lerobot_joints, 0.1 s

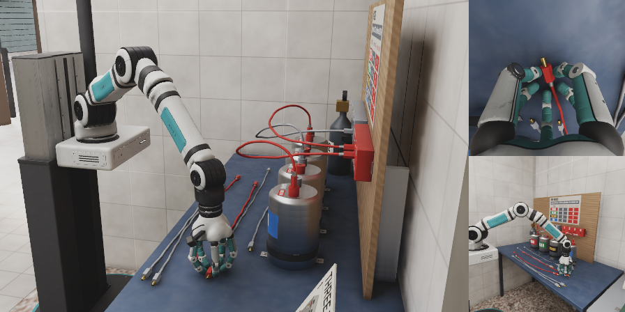R joints 37 55 76 2 46 -151, 586 -385 16, 5 0 -100, -39 92 -2, 37, tips 0 -27 147, 27 -8 147, 16 22 147, -15 20 147, -22 -7 147. Torso joints 605. Base. Camera 868 -1380 635, -21 93 -29, 97 23 0
{"j1.pos": 36.8, "j2.pos": 54.7, "j3.pos": 76.5, "j4.pos": 2.1, "j5.pos": 46.5, "j6.pos": -151.1, "grip.pos": 23, "thumb_x.pos": 0.0, "thumb_y.pos": -26.6, "thumb_z.pos": 147.4, "index_x.pos": 26.8, "index_y.pos": -7.8, "index_z.pos": 146.8, "middle_x.pos": 16.2, "middle_y.pos": 21.7, "middle_z.pos": 146.7, "ring_x.pos": -15.1, "ring_y.pos": 20.4, "ring_z.pos": 146.7, "little_x.pos": -21.9, "little_y.pos": -7.2, "little_z.pos": 147.1, "t1.pos": 605.1, "forward.pos": 0.0, "left.pos": 0.0, "turn_left.pos": 0.0}

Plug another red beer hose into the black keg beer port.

{"j1.pos": 36.9, "j2.pos": 54.8, "j3.pos": 76.6, "j4.pos": 2.4, "j5.pos": 46.2, "j6.pos": -151.3, "grip.pos": 17, "thumb_x.pos": 0.0, "thumb_y.pos": -19.5, "thumb_z.pos": 146.9, "index_x.pos": 27.5, "index_y.pos": -9.3, "index_z.pos": 146.7, "middle_x.pos": 13.1, "middle_y.pos": 17.6, "middle_z.pos": 146.7, "ring_x.pos": -12.1, "ring_y.pos": 16.4, "ring_z.pos": 146.7, "little_x.pos": -15.9, "little_y.pos": -5.2, "little_z.pos": 146.7, "t1.pos": 604.8, "forward.pos": 0.2, "left.pos": 0.0, "turn_left.pos": 0.0}
